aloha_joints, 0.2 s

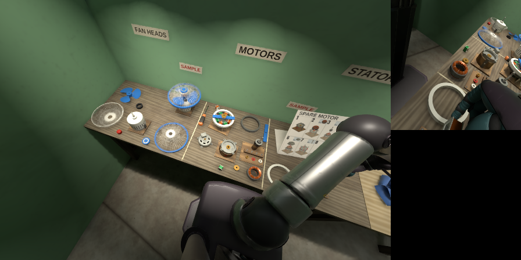R joints 33 69 -37 62 -140 -100 16, 372 -364 177, -17 -2 -98, -12 99 0, 11, tips 16 29 124, 15 65 125, 7 45 62, -10 42 56, -22 41 51. Torso joints 823. Base. Camera 7 174 873, 49 17 -85, 33 -94 0
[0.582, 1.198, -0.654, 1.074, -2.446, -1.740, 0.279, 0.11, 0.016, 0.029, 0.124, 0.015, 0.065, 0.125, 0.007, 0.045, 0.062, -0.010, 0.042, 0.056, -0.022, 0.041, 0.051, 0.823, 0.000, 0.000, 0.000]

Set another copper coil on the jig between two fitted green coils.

[0.692, 1.285, -0.655, 1.022, -2.423, -1.703, 0.252, 0.00, 0.017, 0.041, 0.121, 0.017, 0.054, 0.122, 0.007, 0.045, 0.062, -0.011, 0.042, 0.056, -0.021, 0.041, 0.052, 0.823, 0.000, 0.000, 0.000]
